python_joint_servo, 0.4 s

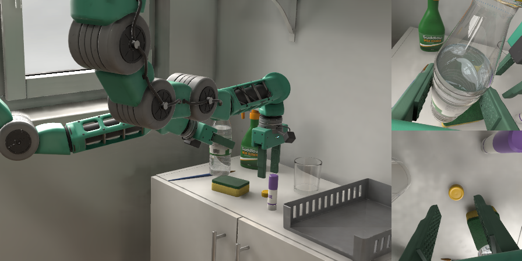R joints 0 35 36 19 145 109 -120, 633 -242 66, 0 0 -100, -100 8 0, 52. L joints -34 1 28 71 145 46 14, 616 -102 137, 86 -27 -44, -30 -95 0, 60. Torso joints 398. Base. Camera -908 -1090 666, 78 56 -26, 59 -81 2
right.servo_j([0.008, 0.612, 0.624, 0.324, 2.527, 1.898, -2.103])
right.gripper.move(0.052)
left.servo_j([-0.587, 0.024, 0.483, 1.239, 2.531, 0.801, 0.238])
left.gripper.move(0.060)
torso.move(0.398)
base.move(0.000, 0.000, 0.000)

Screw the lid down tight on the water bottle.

right.servo_j([0.008, 0.607, 0.626, 0.328, 2.529, 1.895, -2.103])
left.servo_j([-0.588, 0.017, 0.485, 1.247, 2.528, 0.801, 0.240])
left.gripper.move(0.051)
